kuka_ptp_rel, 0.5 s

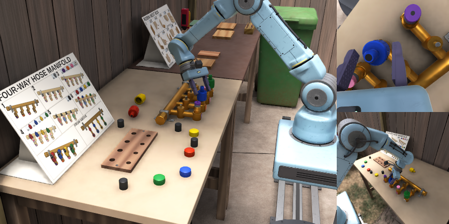R joints 15 39 7 95 -14 93 -8, 509 -23 93, -46 37 -81, 58 82 4, 56. Torso joints 493. Camera 204 1311 662, 27 -86 -44, -95 -30 0

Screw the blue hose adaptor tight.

PTP_REL {A1 -0.55, A2 -12.06, A3 6.37, A4 20.51, A5 -5.17, A6 -41.57, A7 -17.31}
